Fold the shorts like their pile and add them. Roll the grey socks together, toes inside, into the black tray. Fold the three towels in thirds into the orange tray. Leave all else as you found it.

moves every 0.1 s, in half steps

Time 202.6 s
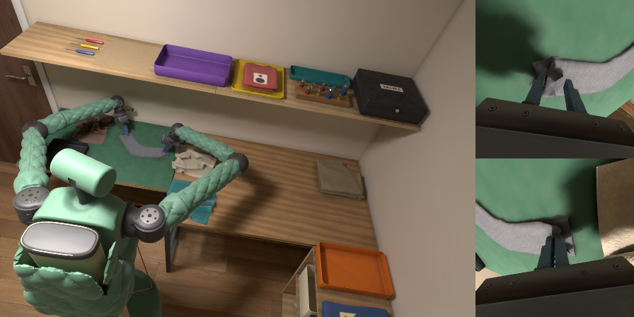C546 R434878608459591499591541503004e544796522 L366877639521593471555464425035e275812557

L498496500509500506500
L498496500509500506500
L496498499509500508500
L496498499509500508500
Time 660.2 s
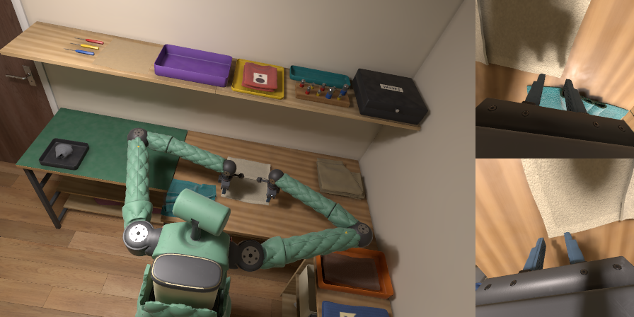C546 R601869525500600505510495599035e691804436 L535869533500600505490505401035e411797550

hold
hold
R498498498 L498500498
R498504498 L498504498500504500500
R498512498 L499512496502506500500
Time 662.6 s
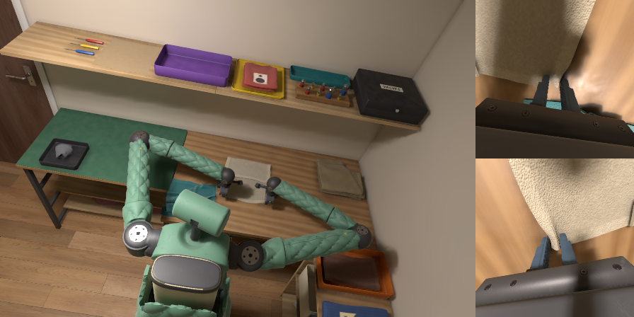C546 R601881527502599515510484598020e692807435 L535881535502599515484516402020e413802551

R499504508504500499492 L499502506504500499492
hold
R498502502502502500495 L498500502502500500495
hold
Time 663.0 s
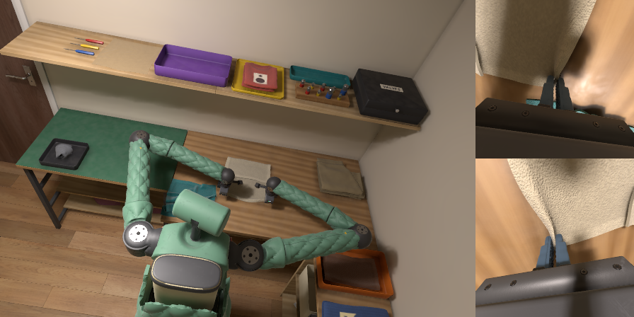C546 R601881528502599516510483598006e691807435 L535881536503599517484517403006e413801551

R498502500502500500497 L498500498500500500497
hold
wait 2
R498502498500500500497
R498500500 L498498500
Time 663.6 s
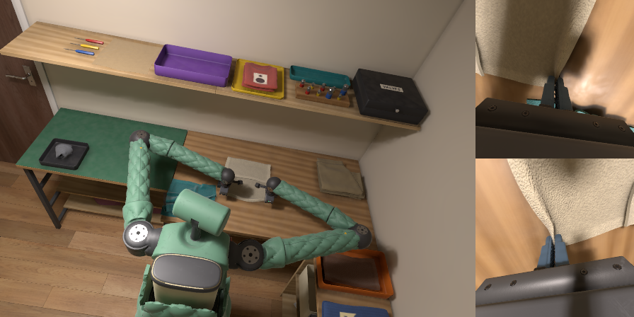C546 R601881529502598517510483598004e692807435 L535881536503598517485518403004e413801551

R497496504 L498494502498498500500
R498486510498500500500 L499486508
R499476518494500501500 L499476516496496501500
R500466524492500500500 L498466522492494500500
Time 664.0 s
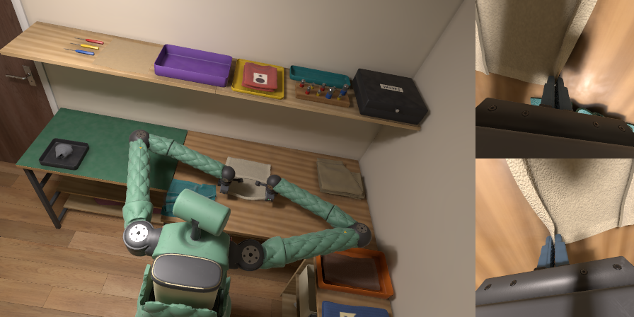C546 R601879531501599515510485598004e691806437 L535878538502599516486516402004e413800551

R501460529494500501500 L499462528492494500500
R500458531494500501500 L500462531492496500500
R502462531492500500500 L501462529494498501500e502490498
R502462533492500500500 L500460531494498501500e502488498
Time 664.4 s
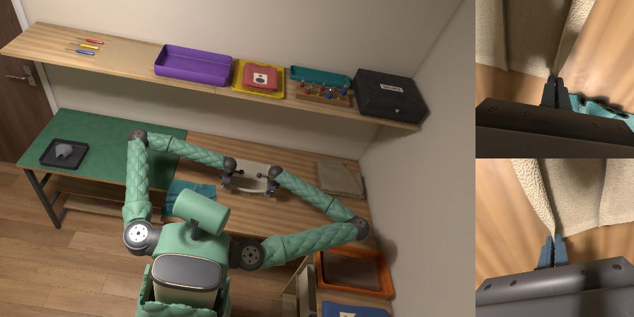C546 R602871538501600510510490599004e689801443 L536871545501600509489509401004e411798550

R501460529492500500500 L501460529492498500500e502496500
R501460529492500500500 L501462529492500500500e504496501
R501462529494500499500 L503464529494500501500
R502464531494500499500 L502464531494500501500
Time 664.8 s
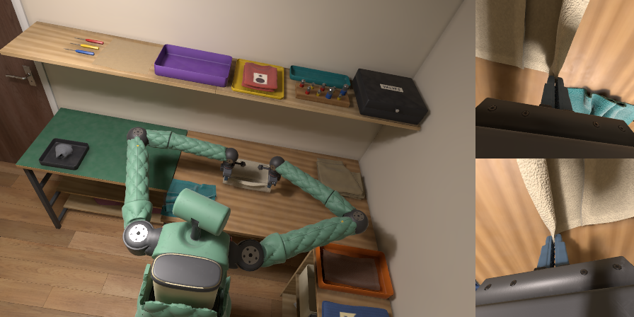C546 R602863545500600504510496599004e686797449 L536863552500600504490504401004e411795550

R502466531492500500500e483476537 L502466531494500501500
R502470533492500500500 L502470533492500500500
R502474535492500500500 L502476535492500500500
R501482537492500500500 L501482537492500500500
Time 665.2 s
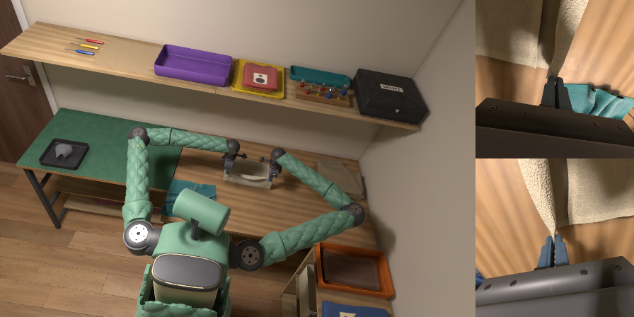C546 R603857553500600498510502599004e683792456 L537857559499600498490498401004e412794550

R502486541490500500500 L502488541490500500500
R504490545487500502500 L504492545488500500500e523514506
R503492547486500501500e469486559 L503492547486500501500
R503494547486500501500e466488563 L503492547487500502500
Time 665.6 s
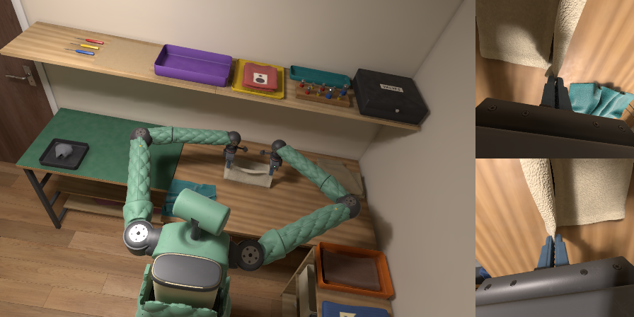C546 R604855562499600490510510599004e678789466 L538855568499599490490490401003e415796551

R501492547486500501500e464490564 L503494547487500502500
R502498543488500500500 L502498543488500500500
R502502541488500500500 L502502541490500500500
R503508539490500500500 L502508541490500500500
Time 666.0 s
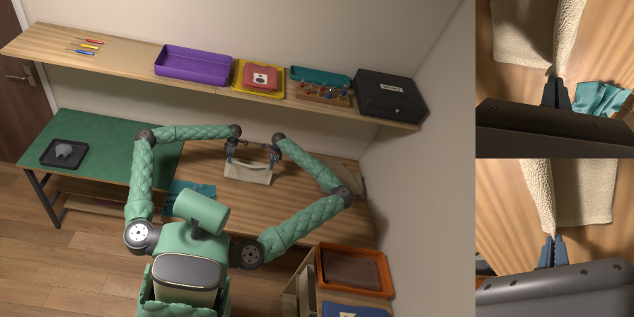C546 R605855572498598480510520597004e672788477 L539855579498598480490480403003e420799552

R502512541490500500500 L503512539489500502500
R503516539490500500500e463508558 L503518539489500502500
R503520537489500502500e463510556 L501522537490500500500
R501524537490500500500 L501526537490500500500
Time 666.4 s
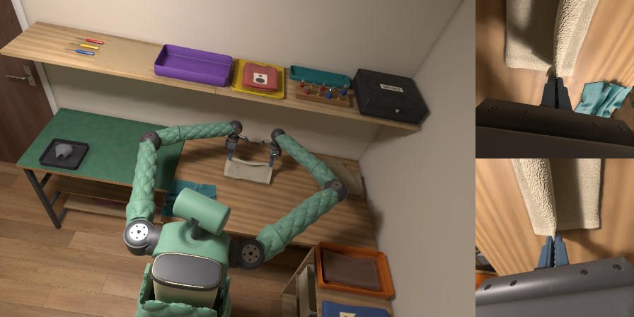C546 R606860583497596471510529595004e666789486 L540860589497595470490470405003e426804553

R502530535490500500500 L502528535492500500500
R502532533490500500500 L502534533491500502500
R502538533489500502500 L502538533489500502500
R500538531490500500500 L502538531490500500500e548538503
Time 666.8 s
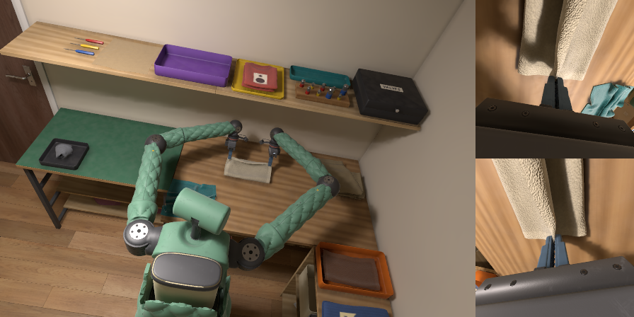C546 R607868591496593463509537593004e660793495 L541867597496593463490463408003e433811554

R501536525490500500500e457526553 L501538527492500500500e549534501
R501526518 L499528518494500501500e542530502
R500516510496500499500 L499516508
R498508502 L500508502498500500500
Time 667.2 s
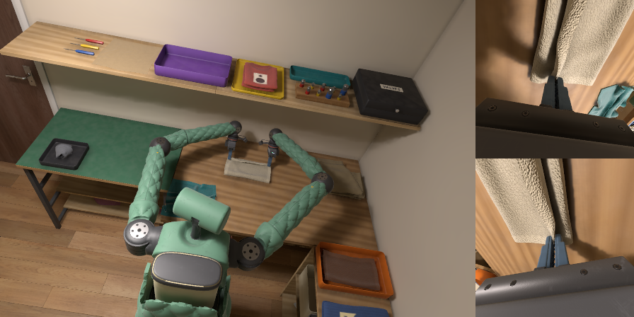C546 R608875595496591458509542590004e655796501 L542874602495591458491458410003e438815555

hold
L498498500
R498496500
hold
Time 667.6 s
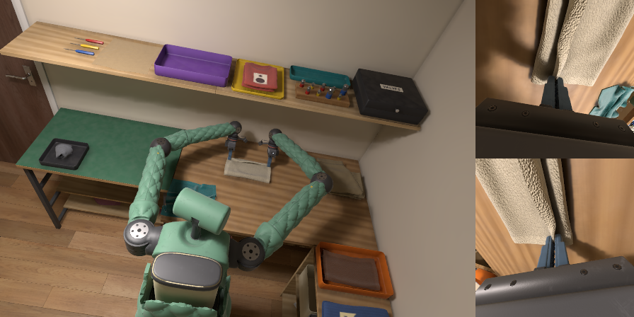C546 R608875595496591458509542590004e654796502 L542875602495591458491458410003e438816555

hold
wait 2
R498496498500500500540 L498496498500500500540
R498496498500500500540 L498496498500500500540
R498496498500500500540 L498496498500500500540
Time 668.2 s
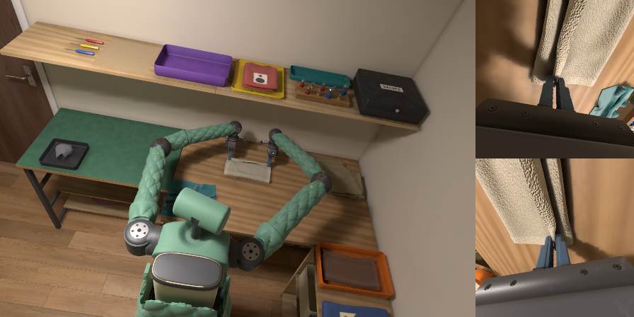C546 R608875595496591458509542590007e654796502 L542875602495591458491458410007e438815555

R498496498500500500540 L498496498500500500540
R498496498500500500520
hold
hold
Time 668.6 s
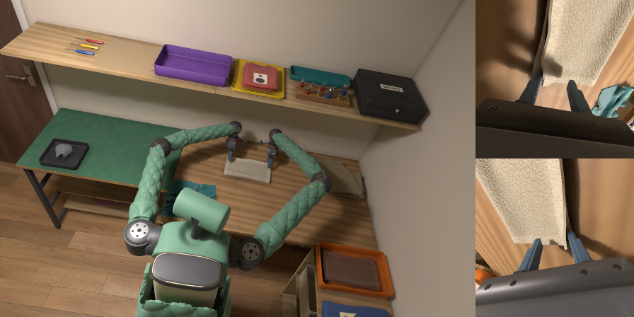C546 R608875595496591458509542590048e655796502 L542875602495591458491458410047e438815555

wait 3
R498494500
R498492502 L498494500
R498492502 L498492502
R500490502 L497490504
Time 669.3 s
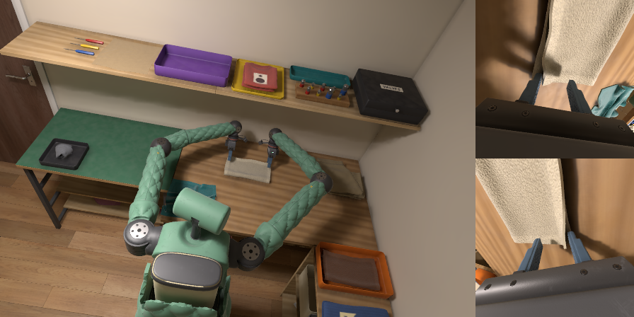C546 R608874596496591458509542590048e654796502 L542874603495591458491458410047e439815555

R500486502 L499488504
R499484504 L499486504502500498500
R499484504504500499500 L499484504506500499500
R499482506511500498500 L499482506511500498500
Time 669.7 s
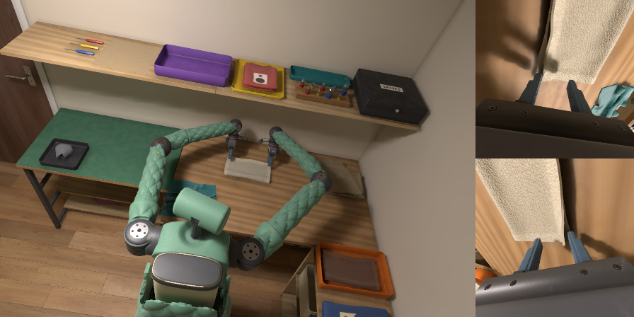C546 R608872597496592460509540591048e654795502 L542872604496592460490460409047e439814555

R499478506516500499500 L499478506516500499500
R499476508518500499500 L499476508519500497500
R499474508519500497500 L498474510519500497500
R498474510517500497500 L498476510516500499500e505484497
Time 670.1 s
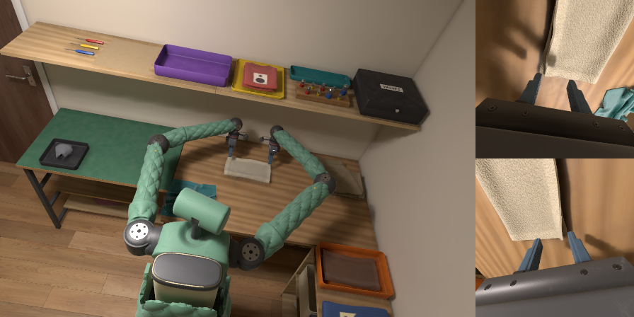C546 R608867599497596473510527596048e657793498 L542867606497596473490473404047e435809554

R500476508514500499500e496494501 L499478508513500498500e512486502
R499482504510500500500 L499482504511500498500
R498486502506500499500 L498488502
L498494500
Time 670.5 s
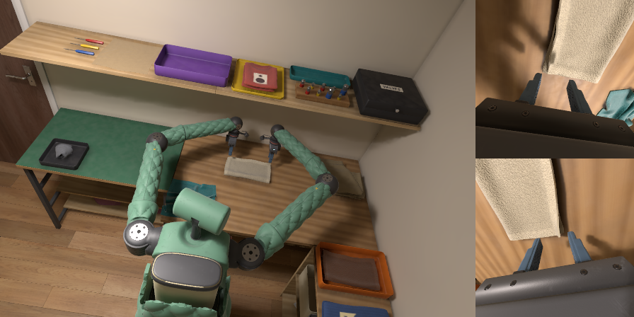C546 R608865601498598479510521597048e658790496 L542865608498598479490479403047e434805554

hold
L498496498502500500500
hold
hold
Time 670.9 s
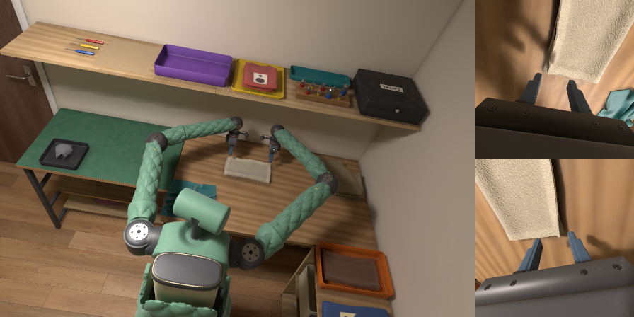C546 R608865601498598479510521597048e658790496 L542864608498598480490479403047e434805554

hold
R498496500
R496498499 L500498498
R491500496502500500500 L505500497
R483504495504500499500 L511506494504500499500
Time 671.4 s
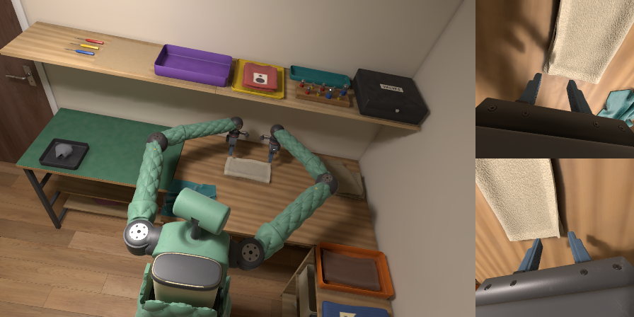C546 R607865601498598480510520597048e658791496 L543865608498598480490479403047e434805554

R472510495506500499500 L520512490506500499500
R469516494508500500500 L523518488508500500500
R471524494508500500500 L522524492508500500500
R478530496508500500500 L515530495509500498500
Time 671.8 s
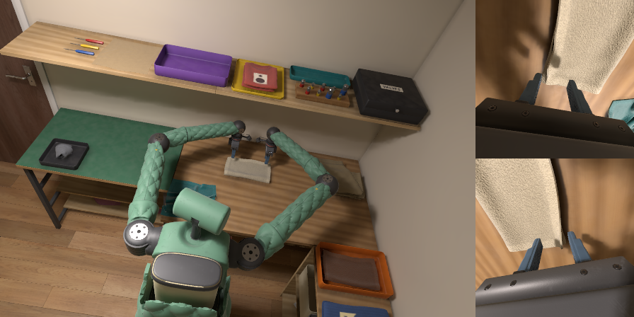C546 R602868600498599484510516598048e659792496 L547868606498599484490484402047e437807554

R488534498e491518517 L505536497e516524501
R496536499 L498536498
R498534500 L498534498
R498532498 L498532498
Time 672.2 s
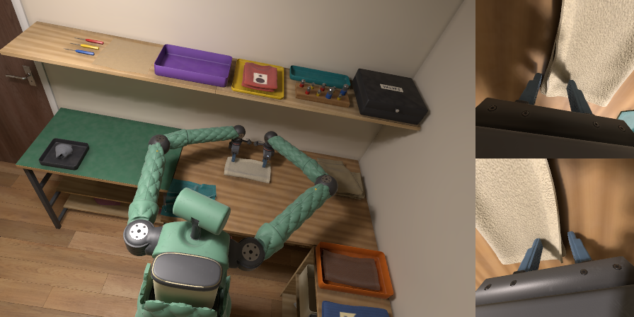C546 R600877600499599487510513599048e659795497 L549876606499599487490487401047e437810554

R498520498 L498520500
R498508498 L498508500
R499504496 L498504498
hold
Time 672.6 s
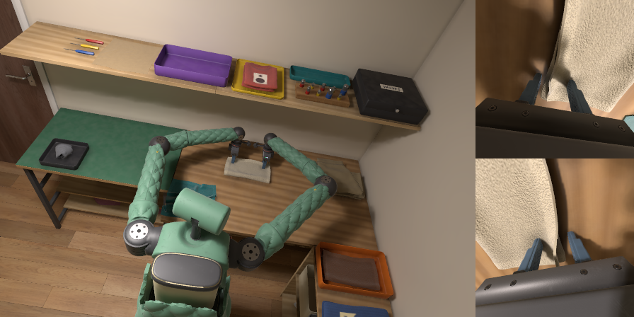C546 R600880600498599487510513599048e659796497 L549880606499599487489487401047e437812555

hold
R498504491496500499492 L498502491496500501492
R497502485488500500500 L497502485489500502500
R497502481486500501500 L497502483486500501500
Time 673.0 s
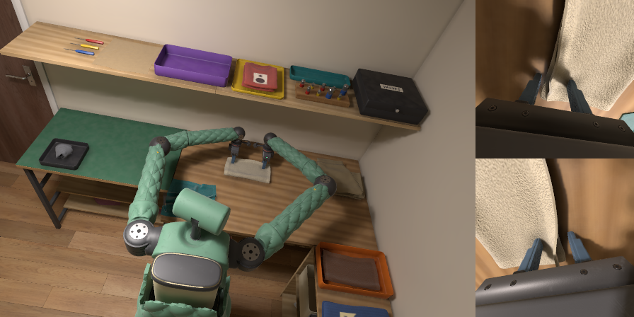C546 R600880599498598483510517598040e658797498 L549880605498599483490483402042e438813555

R497502481486500501492e482508521 L495502481486500501492
R497504485 L497502485490500500500
R498504491494500501492 L498502489496500501492
R498504491
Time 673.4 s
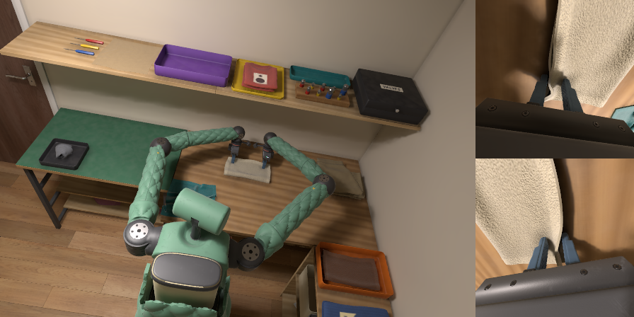C546 R600880597497597477510524597026e657796499 L548880603497597476490476403026e439815555

R499504494498500500492 L499502496498500500492
hold
R499504496500500500492 L498504498500500500492
R498504498
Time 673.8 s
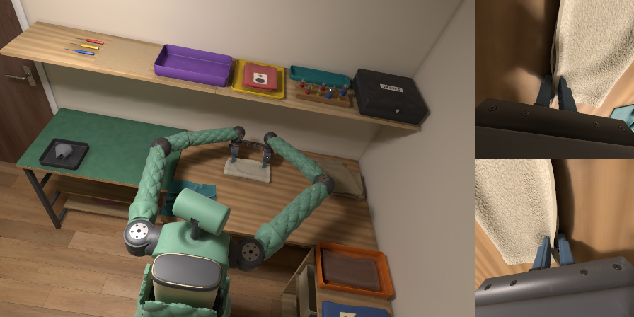C546 R600880597497597476510524597015e657796499 L548880602498597475490475404014e439815555

R499506496500500500494 L498504498500500500494
hold
R501506496498500498496 L498504498502500500496
hold
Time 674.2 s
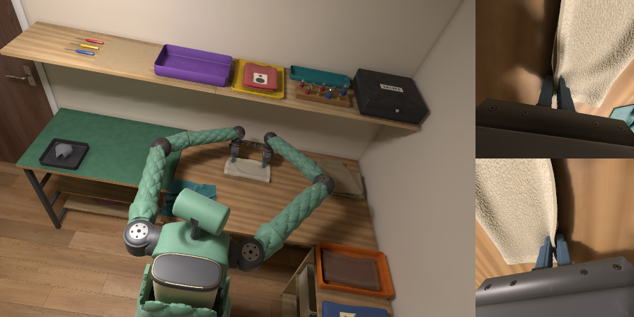C546 R600879597497597476510524597009e657796499 L548880602498597476490476404009e439815555

hold
hold
R501508496500500500497 L498504498500500500496
hold
R501504494502500498497 L497502495
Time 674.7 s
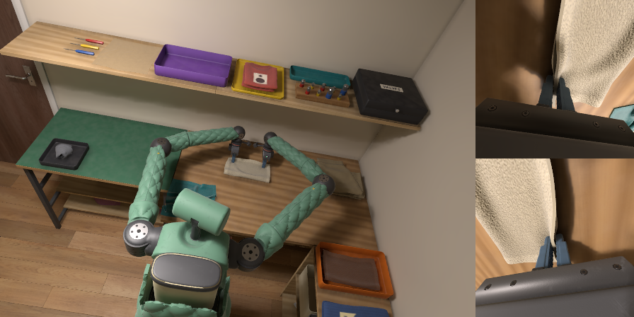C546 R600879597497597476509525596008e657796499 L549880602498597476490475404009e439815555

R500500490 L496498491502500500500e506498499
R499494484502500498497 L497490485
R500484478e502496498 L496480479502500500497
R497474473502500498500 L495472475504500501497
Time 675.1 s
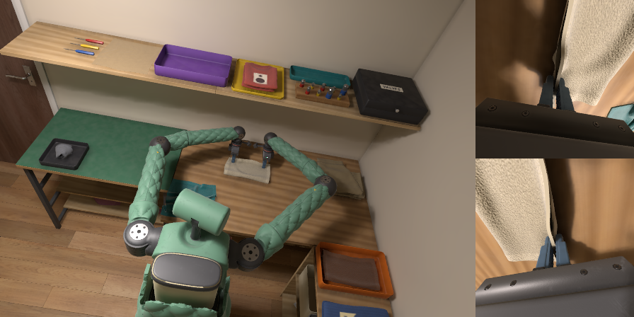C546 R600878595497597477509523597006e659795497 L548878601498597476490476403007e437812555

R495466471504502499500 L493468470504500501500
R495464471504500499500 L494464468504500499500
R495462473 L495462471504500499497
R495462475502500498500 L495462471
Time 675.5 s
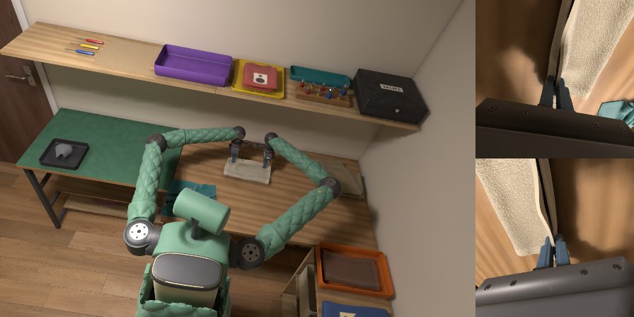C546 R599872589498598480510520597006e663792491 L548872595498598480490480403007e432807554

R495462473504500499500 L495462471504500501500
R495460473506498499500e509488483 L494462468506498499500
R495460471508496500500e510486481 L494460464508496500500
R492458468508496500500 L493458462508496500500
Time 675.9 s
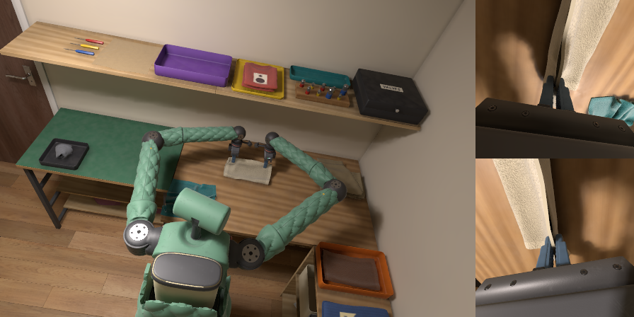C546 R599863583499599485508515599006e666788485 L547863587498599485491484402007e428802553

R492458468508496500500 L493458464508496500500
R493456472508496500500 L492458466510496500500
R493458474508496500500 L492458466510496500500e491472494
R494458478510496500500 L491458470509494498500e491472494
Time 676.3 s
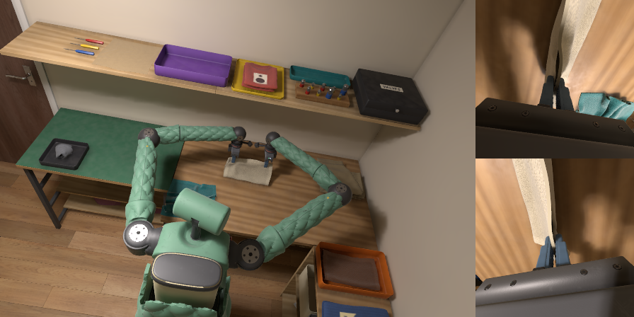C546 R597855577499600491506509599006e670786478 L546855580499600492494492401007e424795552

R493458484510494500500 L492456476509494498500
R493458493508492500500 L493458482508494500500
R494460499506490499500e495490503 L494460487508490501500
R493460503506488501500e493488505 L494462489506488501500
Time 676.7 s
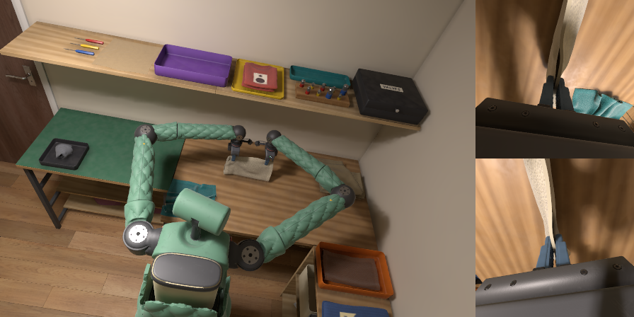C546 R596846575500600498500502600006e672784475 L544846576500600498500498400007e421789550

R491460504506486501500 L494462491506486501500
R491460504508486501500 L493462493508486501500
R493460507508486501500 L495460493508486501500
R492462509506486501500 L496460491506486501500
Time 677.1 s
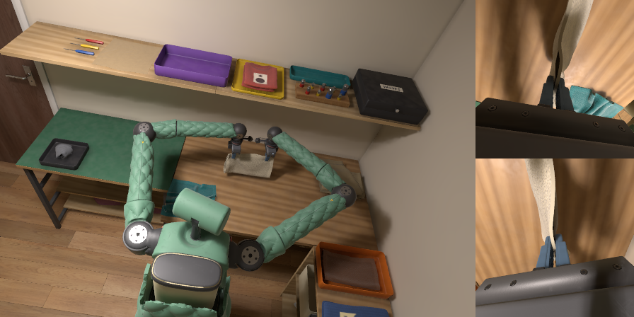C546 R595839576499600502491498600006e672781474 L544839575499600502508502400007e420783548

R490460512506486499500 L495460493506484501500
R489462516506486499500e487490516 L493462495506484501500e507476493
R488462518508486501500e486492518 L493462495508486501500
R488460520508484501500e486494520 L495462495508486501500
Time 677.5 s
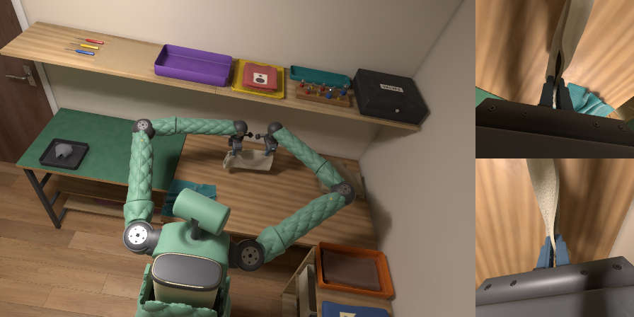C546 R593831580498600506480493598006e670779475 L543831574497600507520507402007e420776546

R489462524506484501500e483492523 L495462495506486501500
R490462531506486501500 L494462497506486501500
R490464531508486501500 L494466497506486501500
R488468530506486501500 L496468497506486499500
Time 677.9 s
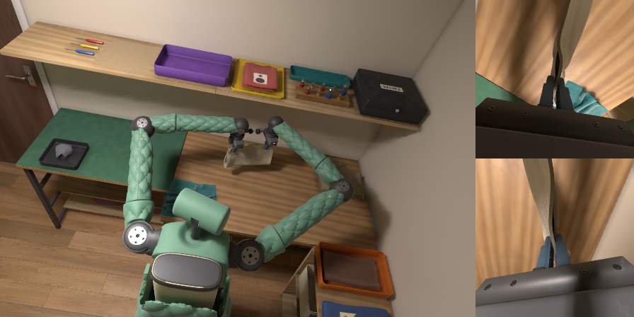C546 R592824586496599510471489595006e667777478 L542824573496599510529511405007e420771544

R491472529506490501500 L496472497506488499500
R492480519504494499500 L494480499504492501500
R496486511504494499500 L496486497
R497492504502496500500 L498492498
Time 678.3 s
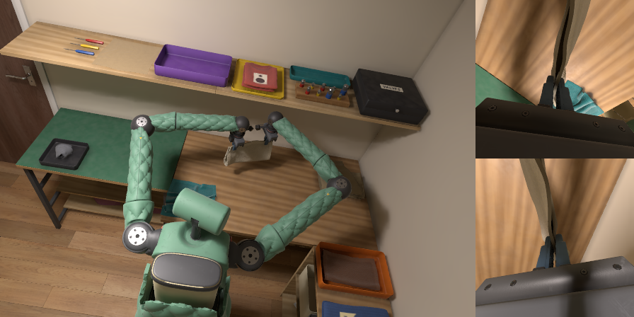C546 R590819591495599513465487593006e665776481 L542819573495599513535514407007e420768543

L498494498500498500500
hold
R496496499
hold
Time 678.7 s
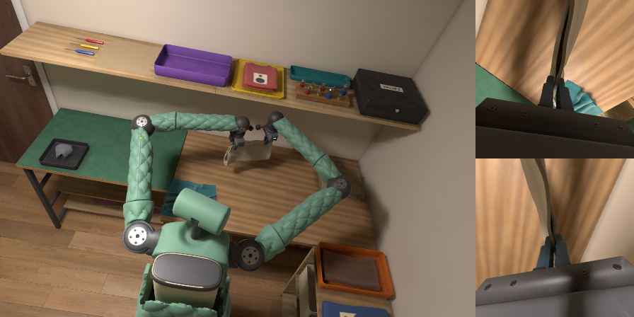C546 R590819592495599513464486592006e665776481 L542819573495599513536514408007e420768543

hold
L496498497
hold
hold
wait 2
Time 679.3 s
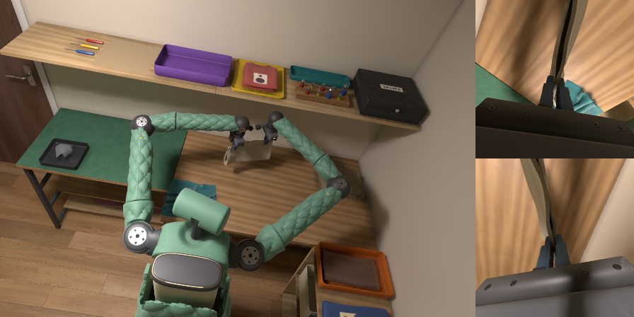C546 R590819592495599513464486592006e665776481 L542819573495599513536514408007e420768543

hold
hold
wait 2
B499502495
B498504486
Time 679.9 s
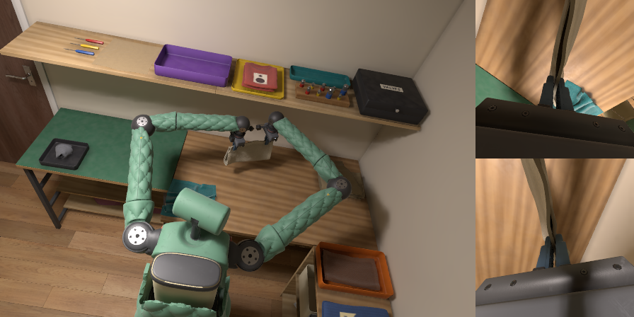C546 R592819591495599513465486593006e665776480 L543819573495599513535514407007e421768544

B498506476
B497509468
B495512460
R496496497 B494514452
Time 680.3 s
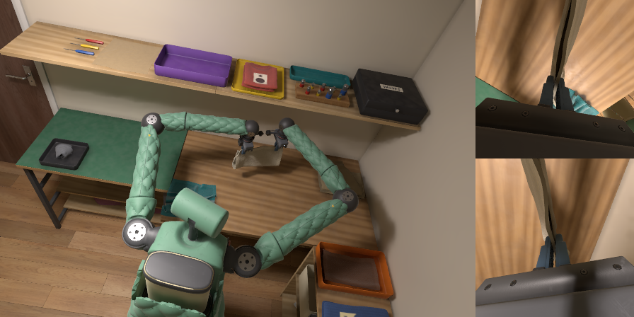C546 R608819579496599513475486596006e668776463 L557819565496599513525514404007e431768549

B494515444
B494517437
B493519433
B493520428
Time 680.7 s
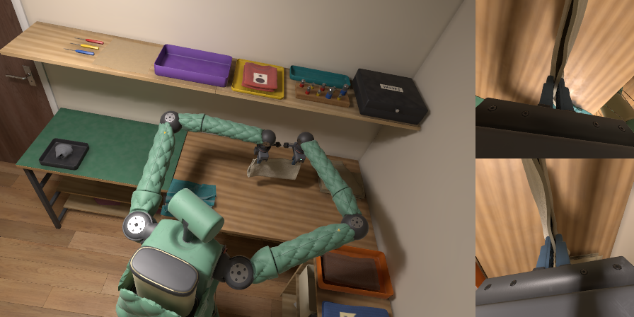C546 R633819552499599514494486599006e670776429 L581819549499599514506514401007e452768557

B493522422
R496494499500502500500 B492522421
L496498499500502500500 B491523419
B492523419
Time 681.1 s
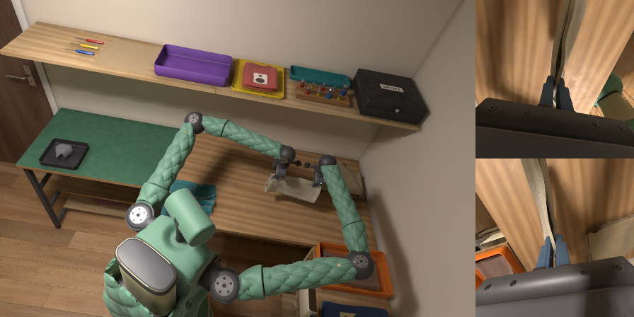C546 R656819513502599514518486597006e663776385 L605819522502599514482514403007e482768561

L496496499 B492523419
B492522419
B492522422
B493521426
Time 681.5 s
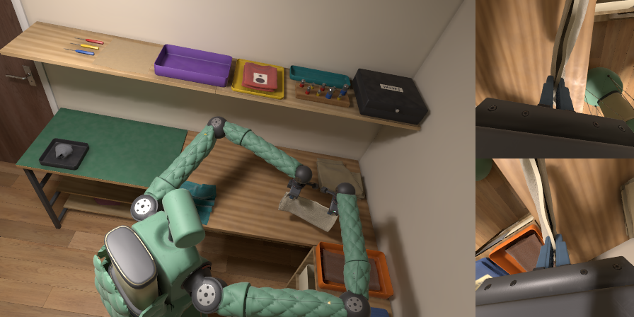C546 R669819470505599513541486590006e645776344 L622819491505599513459514410007e511768558

B493520429
B493518436
B494516443
B495514449
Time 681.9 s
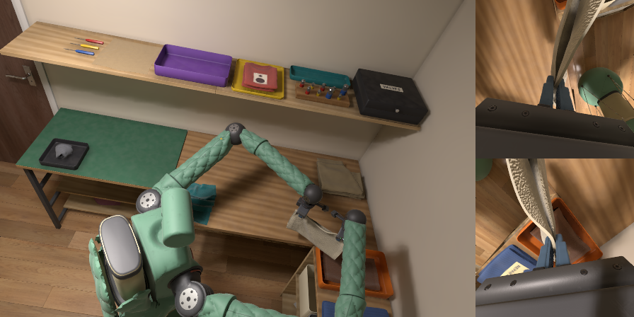C546 R672819435508599512557486581006e623776314 L629819464507599512443514419007e535768550

B495512457
B496510465
B497508473
B498505482
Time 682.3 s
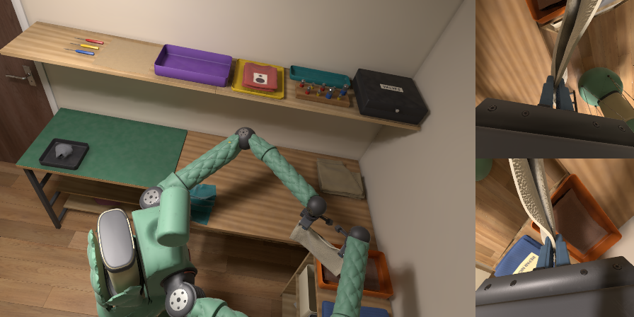C546 R671819416509599511565486575006e609776299 L631819450509599511435514425007e547768544

B499502491
hold
hold
hold
